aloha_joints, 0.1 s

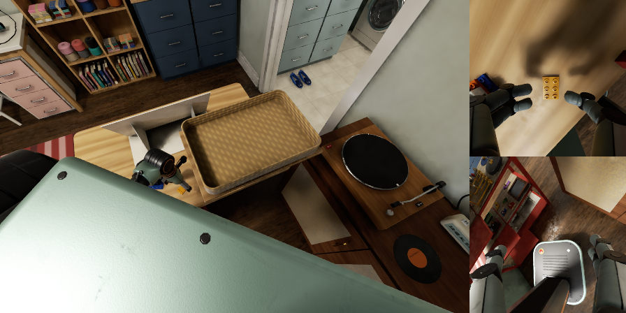R joints -42 2 82 69 -22 37, 170 -175 765, 48 34 -81, 0 -92 -39, 126, tips 0 -75 146, 12 74 147, -12 74 147. L joints -24 25 105 23 -76 83, 299 346 881, 6 -2 -100, -24 -97 0, 45, tips 0 33 135, 12 -29 130, -12 -29 131. Torso joints 926. Base. Camera 110 24 1669, 44 18 -88, 37 -93 0
[-0.419, 0.434, 1.838, 0.409, -1.332, 1.440, 0.36, 0.000, 0.033, 0.135, 0.012, -0.029, 0.130, -0.012, -0.029, 0.131, -0.730, 0.042, 1.423, 1.204, -0.383, 0.638, 1.00, 0.000, -0.075, 0.146, 0.012, 0.074, 0.147, -0.012, 0.074, 0.147, 0.926, 0.000, 0.000, 0.000]

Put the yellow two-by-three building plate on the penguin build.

[-0.385, 0.374, 1.835, 0.329, -1.432, 1.524, 0.29, 0.000, 0.026, 0.129, 0.012, -0.024, 0.129, -0.012, -0.025, 0.130, -0.730, 0.042, 1.422, 1.206, -0.383, 0.636, 1.00, 0.000, -0.075, 0.146, 0.012, 0.074, 0.147, -0.012, 0.074, 0.147, 0.926, 0.000, 0.000, 0.000]
